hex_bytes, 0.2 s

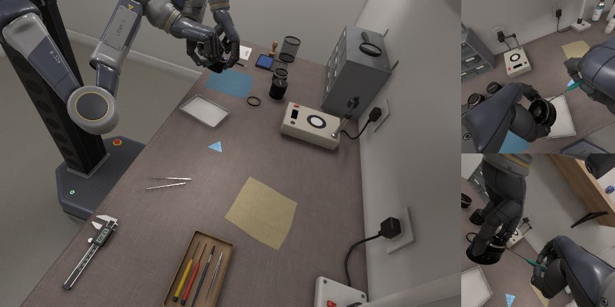R 6 373 640, 42 88 -22, 90 -44 -2, 0, tips 17 36 107, 19 54 108, 7 46 63, -10 43 56, -22 42 51. L 19 409 743, -33 91 -26, -92 -24 30, 55, tips 17 -14 125, 24 -83 125, 6 -84 125, -10 -43 55, -22 -42 51. Camera 596, 12 75 65, 99 -16 0

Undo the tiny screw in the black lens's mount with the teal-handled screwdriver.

7F97F17FD80A83E7C2FE7800800800800800800800800800800800800800800800800800800800800800948800800800800800800800800800800800800800800800
